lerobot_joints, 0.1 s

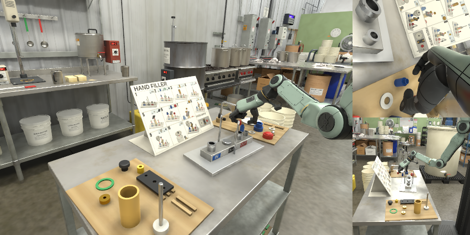R joints 36 20 83 32 -77 -82, 631 -267 50, 22 -26 -94, 77 64 0, 26, tips 22 25 129, 22 87 130, 8 52 89, -13 49 80. Torso joints 735. Base. Camera 121 613 437, 71 -60 -36, -64 -77 3
{"j1.pos": 35.6, "j2.pos": 20.1, "j3.pos": 83.4, "j4.pos": 31.9, "j5.pos": -77.0, "j6.pos": -82.1, "grip.pos": 22, "thumb_x.pos": 22.2, "thumb_y.pos": 25.1, "thumb_z.pos": 128.5, "index_x.pos": 22.3, "index_y.pos": 87.3, "index_z.pos": 130.1, "middle_x.pos": 7.9, "middle_y.pos": 52.3, "middle_z.pos": 89.4, "ring_x.pos": -13.5, "ring_y.pos": 48.5, "ring_z.pos": 79.7, "t1.pos": 734.7, "forward.pos": 0.0, "left.pos": 0.0, "turn_left.pos": 0.0}

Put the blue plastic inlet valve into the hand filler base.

{"j1.pos": 35.5, "j2.pos": 19.4, "j3.pos": 81.3, "j4.pos": 32.1, "j5.pos": -74.6, "j6.pos": -83.4, "grip.pos": 16, "thumb_x.pos": 22.2, "thumb_y.pos": 30.1, "thumb_z.pos": 128.5, "index_x.pos": 22.3, "index_y.pos": 82.3, "index_z.pos": 130.1, "middle_x.pos": 7.8, "middle_y.pos": 52.9, "middle_z.pos": 89.8, "ring_x.pos": -13.5, "ring_y.pos": 49.0, "ring_z.pos": 79.6, "t1.pos": 734.7, "forward.pos": 0.0, "left.pos": 0.0, "turn_left.pos": 0.0}
